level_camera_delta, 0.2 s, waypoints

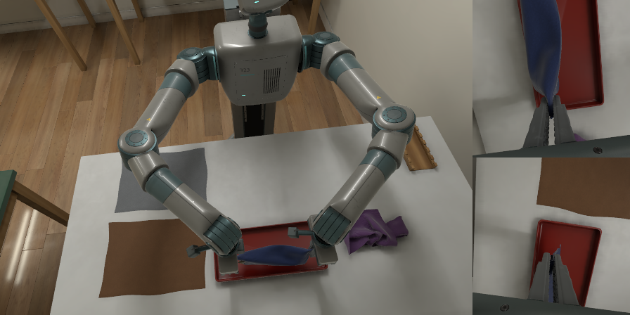R -69 939 194, 0 100 0, -10 0 99, 7. L 189 966 220, 0 100 0, -10 0 99, 8. Base. Camera 1934, -5 86 51, 100 6 0

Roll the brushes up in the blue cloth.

R502484508500500500497 L500494508500500500499 B500500500
